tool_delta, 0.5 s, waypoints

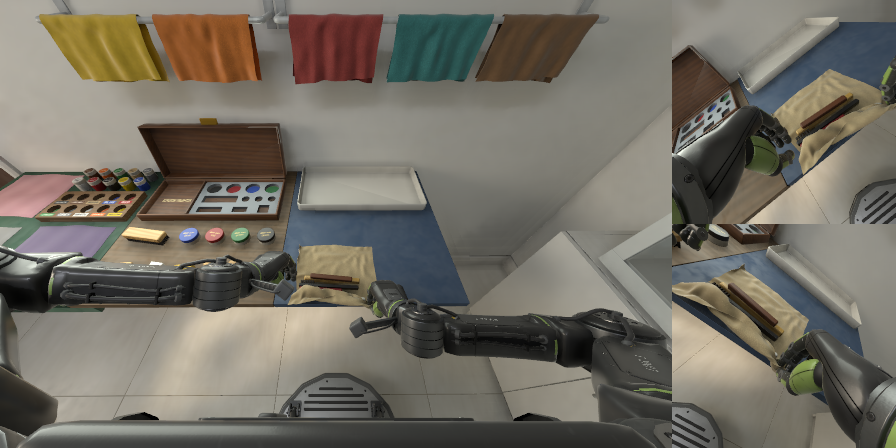R 98 587 223, -11 99 4, -9 -5 99, 0, tips 16 45 122, 21 59 125, 5 54 124, -13 53 122, -28 55 109. L -118 522 262, 18 98 0, -21 4 -98, 11, tips 15 -36 123, 21 -61 125, 4 -62 125, -13 -62 122, -28 -64 109. Base. Head 0 49. Camera 1405, 0 75 66, 100 0 0

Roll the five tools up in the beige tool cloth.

R500500500t500507497i500493498m500498499r500501500l500501500 L545429509496486521489t500489497i500508498m500504499r500503500l500503500 B500500500
